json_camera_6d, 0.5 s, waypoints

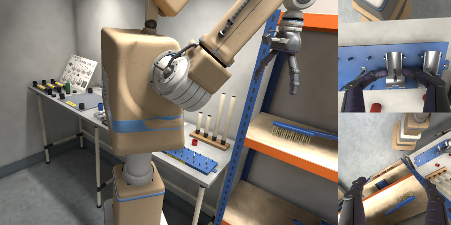R 322 -92 658, -11 92 39, -34 -40 85, 126, tips 0 -74 146, 0 74 147. L 11 190 1210, -11 92 39, -79 -31 52, 27, tips 0 22 130, 0 -21 130. Base. Camera 670, 10 -92 -39
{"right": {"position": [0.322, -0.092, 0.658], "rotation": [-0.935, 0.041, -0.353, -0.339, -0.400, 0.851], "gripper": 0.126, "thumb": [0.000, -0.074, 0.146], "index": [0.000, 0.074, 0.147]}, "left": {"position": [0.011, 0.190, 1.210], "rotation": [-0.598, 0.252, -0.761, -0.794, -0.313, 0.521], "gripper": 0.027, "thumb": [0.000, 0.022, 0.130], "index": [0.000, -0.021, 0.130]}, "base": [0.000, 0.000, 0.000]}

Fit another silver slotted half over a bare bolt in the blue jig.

{"right": {"position": [0.321, -0.092, 0.658], "rotation": [-0.935, 0.041, -0.353, -0.339, -0.401, 0.851], "gripper": 0.126, "thumb": [0.000, -0.074, 0.146], "index": [0.000, 0.074, 0.147]}, "left": {"position": [0.012, 0.190, 1.210], "rotation": [-0.598, 0.251, -0.761, -0.794, -0.313, 0.521], "gripper": 0.029, "thumb": [0.000, 0.025, 0.130], "index": [0.000, -0.023, 0.131]}, "base": [0.000, 0.000, 0.000]}
